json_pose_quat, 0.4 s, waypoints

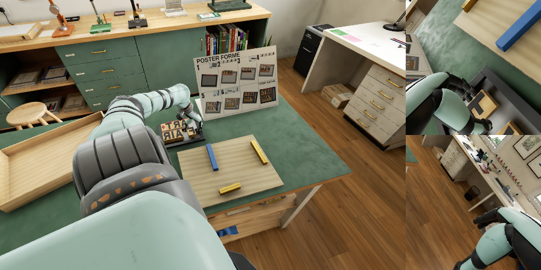R 414 -224 1061, 0 0 -100, 100 0 0, 81, tips 13 -10 103, 18 89 104, 3 90 105. L 285 659 830, -33 7 -94, -92 22 33, 41, tips 13 -12 105, 18 -67 106, 3 -65 105. Base. Head 61 46. Camera 49 71 1475, 30 61 -73, 88 -48 -3
{"right": {"position": [0.414, -0.224, 1.061], "rotation": [0.000, -0.707, -0.707, 0.001], "gripper": 0.081, "thumb": [0.013, -0.010, 0.103], "index": [0.018, 0.089, 0.104], "middle": [0.003, 0.090, 0.105]}, "left": {"position": [0.285, 0.659, 0.830], "rotation": [0.106, 0.612, -0.772, -0.132], "gripper": 0.041, "thumb": [0.013, -0.012, 0.105], "index": [0.018, -0.067, 0.106], "middle": [0.003, -0.065, 0.105]}, "base": [0.000, 0.000, 0.000], "head": [1.070, 0.806]}

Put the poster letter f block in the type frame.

{"right": {"position": [0.413, -0.223, 1.062], "rotation": [0.000, -0.707, -0.707, 0.000]}, "left": {"position": [0.267, 0.666, 0.830], "rotation": [0.125, 0.609, -0.766, -0.160], "gripper": 0.042, "thumb": [0.012, -0.012, 0.105], "middle": [0.003, -0.066, 0.106]}, "base": [0.000, 0.000, -0.001]}
